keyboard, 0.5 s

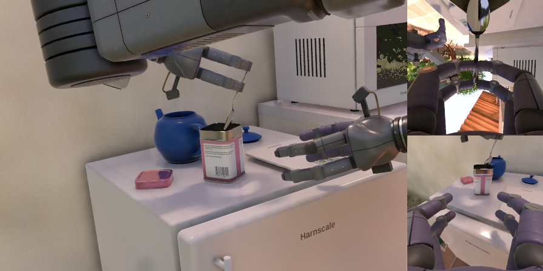R 157 252 830, -81 26 53, 55 0 84, 92, tips 22 -56 176, 22 56 176, -22 56 176, -22 -56 176. L 80 116 972, 89 41 18, -20 0 98, 0, tips 22 10 155, 22 -9 155, -22 -12 156, -22 12 157. Camera 1178, -2 23 97, 100 9 0

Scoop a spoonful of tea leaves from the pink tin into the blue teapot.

R> x1 L> a12 f61 s3 l1
